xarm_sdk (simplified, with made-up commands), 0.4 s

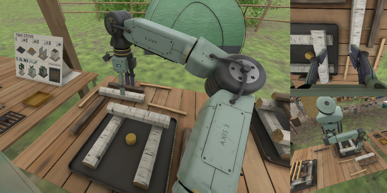R 576 333 144, -1 0 -100, 98 21 -1, 68. Base. Camera 230 42 458, 67 38 -64, 49 -87 0
arm.set_servo_cartesian([576.1, 333.2, 143.7, -179.5, 0.1, 102.0])
arm.set_gripper_position(479)
base.move(0.0, 0.0, 0.0)

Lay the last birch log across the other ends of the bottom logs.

arm.set_servo_cartesian([623.8, 409.9, 103.4, -179.9, 0.1, 102.8])
base.move(-0.1, -0.1, 0.0)
